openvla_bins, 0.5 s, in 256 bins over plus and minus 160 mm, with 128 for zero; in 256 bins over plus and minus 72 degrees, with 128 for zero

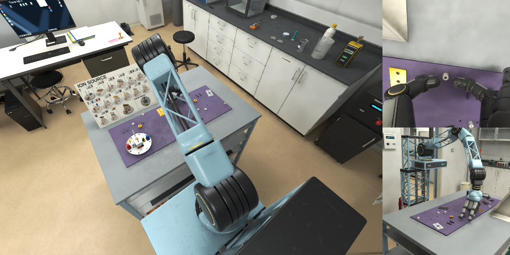R -135 -193 1264, 1 61 79, 76 -52 39, 23, tips 0 -25 158, 30 125 157, 0 22 160, -30 122 160. Base. Camera 914, 0 -61 -80

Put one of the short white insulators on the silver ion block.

128 132 133 128 128 128 32 128 131 128 128 128 128 128 125 128 128 127 129 128 128 128
